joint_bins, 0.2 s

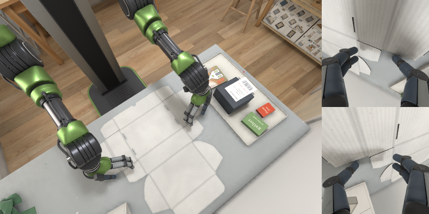R joints -5 24 58 -22 -72 -67, 677 -171 815, 34 33 -88, 6 93 37, 77, tips 0 -47 145, 12 47 147, -12 47 147. L joints 0 24 58 -21 -70 -72, 679 213 815, 34 -34 -88, -5 93 -37, 78, tips 0 48 145, 12 -47 147, -12 -47 147. Torso joints 704. Base. Camera 799 -14 1497, -34 17 -92, 58 81 -6

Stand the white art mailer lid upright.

130 118 144 130 117 121 161 128 128 128 128 128 128 128 128 128 126 118 144 128 116 126 161 128 128 128 128 128 128 128 128 128 128 128 128 128
